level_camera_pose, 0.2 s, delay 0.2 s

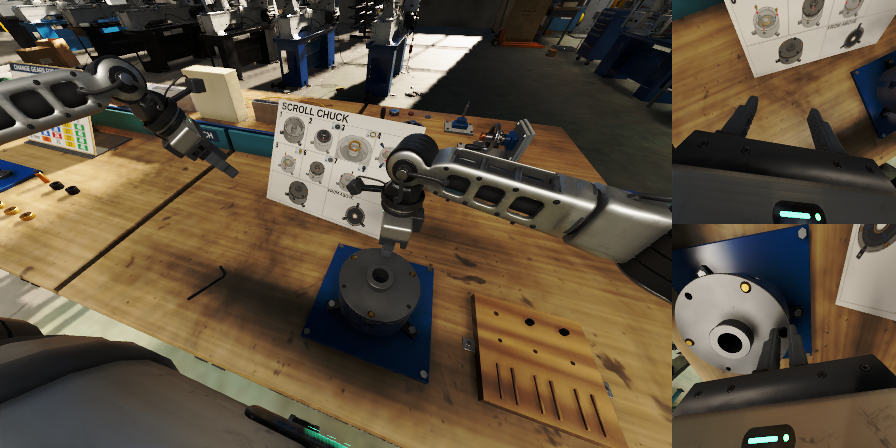R 109 383 288, -1 100 0, 24 1 97, 12. L -256 285 459, 42 86 28, 56 0 -83, 70. Base. Head 19 47. Camera 493, 0 73 68, 100 0 0
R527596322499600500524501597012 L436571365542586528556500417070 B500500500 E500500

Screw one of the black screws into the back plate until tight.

R527596322499600500591501542000 E500499
